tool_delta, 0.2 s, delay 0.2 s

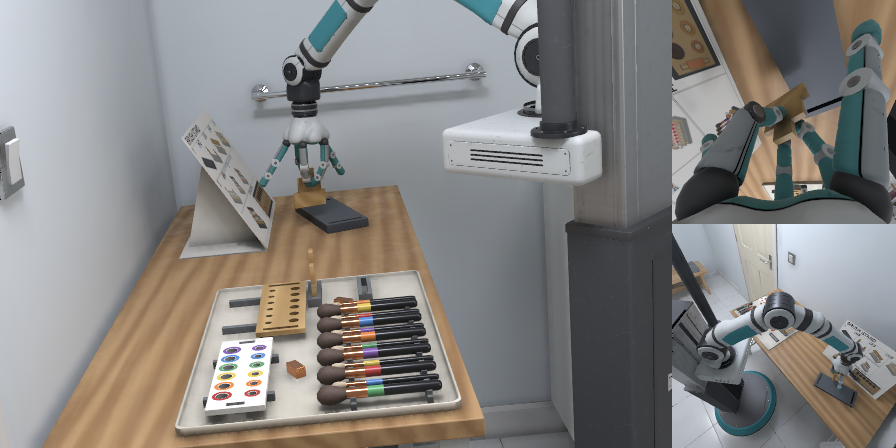R -107 460 2108, -4 100 -2, 46 0 -89, 3, tips 0 -9 145, 100 -32 140, 6 9 146, -6 9 146, -100 -33 140. Base. Camera 571, -3 26 97, 100 10 0

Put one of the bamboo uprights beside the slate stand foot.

R550406500501500511521t500531474i500500500m484475477r516475477l500500500
